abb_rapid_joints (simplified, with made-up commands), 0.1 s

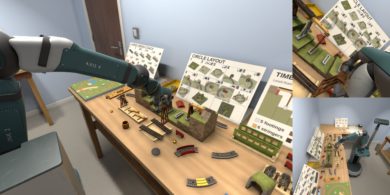R joints 87 4 116 20 -4, 103 -512 153, -4 -7 -100, 11 -99 6, 17, tips 17 24 107, 17 68 108, 6 45 63. Torso joints 537. Base. Camera -361 -154 562, 74 -43 -51, -53 -84 -7
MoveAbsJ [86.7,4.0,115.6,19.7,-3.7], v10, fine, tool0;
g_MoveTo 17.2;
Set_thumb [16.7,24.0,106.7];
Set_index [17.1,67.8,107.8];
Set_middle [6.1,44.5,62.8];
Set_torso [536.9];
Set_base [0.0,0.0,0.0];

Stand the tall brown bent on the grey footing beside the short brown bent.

MoveAbsJ [86.4,5.7,113.5,20.1,-3.4], v100, fine, tool0;
g_MoveTo 2.0;
Set_thumb [16.6,27.9,105.1];
Set_index [18.3,60.8,105.5];
Set_middle [6.1,44.5,62.7];
